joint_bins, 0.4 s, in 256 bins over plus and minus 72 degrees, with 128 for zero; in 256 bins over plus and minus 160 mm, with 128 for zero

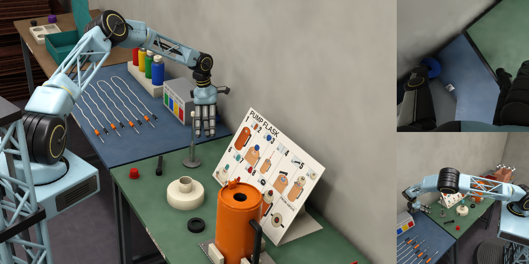R joints -30 72 -40 65 35 49 142, 930 101 792, 12 -17 -98, -86 -51 -2, 152, tips 0 -93 176, 30 125 157, 0 90 178, -30 125 157. Torso joints 517. Camera -548 -1133 1957, 63 56 -54, 67 -74 2

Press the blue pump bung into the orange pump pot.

128 129 128 128 128 127 128 255 128 128 128 128 128 128 128 128 128 128 128 128 128
